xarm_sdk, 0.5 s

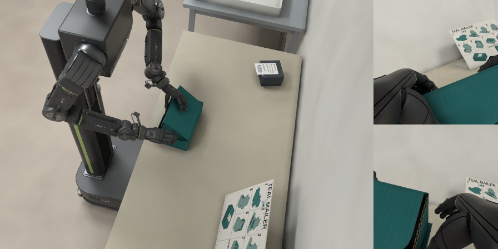R 337 -90 913, 52 47 -71, 85 -20 49, 73, tips 11 -3 103, 17 82 105, 3 83 105, -10 83 102, -23 83 88. L 333 35 935, 25 -51 -82, -94 7 -33, 65, tips 13 2 105, 17 -75 106, 3 -76 105, -10 -82 102, -23 -80 89. Base. Camera 548 -941 2373, -8 53 -84, 97 24 6
right.set_servo_cartesian([336.9, -89.7, 912.5, 145.7, -30.2, 95.4])
right.set_gripper_position(771)
right.move_thumb(11.2, -3.1, 103.4)
right.move_index(17.5, 82.5, 105.0)
right.move_middle(3.1, 82.7, 105.1)
right.move_ring(-10.5, 83.2, 102.4)
right.move_little(-23.3, 83.1, 88.2)
left.set_servo_cartesian([332.7, 34.6, 935.2, -158.1, -27.4, -104.5])
left.set_gripper_position(683)
left.move_thumb(12.8, 1.7, 105.1)
left.move_index(17.3, -75.0, 105.8)
left.move_middle(3.4, -76.3, 105.1)
left.move_ring(-10.1, -82.1, 102.5)
left.move_little(-23.1, -79.9, 89.5)
base.move(0.0, 0.0, 0.0)

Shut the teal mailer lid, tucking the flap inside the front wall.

right.set_servo_cartesian([337.7, -89.7, 907.0, 144.9, -29.7, 95.8])
right.set_gripper_position(850)
right.move_thumb(10.4, -14.2, 100.1)
right.move_index(17.4, 82.5, 105.0)
right.move_middle(3.1, 82.9, 105.1)
right.move_ring(-10.4, 83.9, 102.3)
right.move_little(-23.4, 83.2, 88.2)
left.set_servo_cartesian([327.9, 33.7, 923.3, -154.7, -27.3, -106.5])
left.set_gripper_position(505)
left.move_thumb(13.8, -5.9, 105.8)
left.move_index(17.3, -74.8, 105.9)
left.move_middle(3.4, -73.0, 105.1)
left.move_ring(-10.3, -82.4, 102.6)
left.move_little(-23.0, -73.5, 91.7)
base.move(-0.1, -0.1, 0.0)
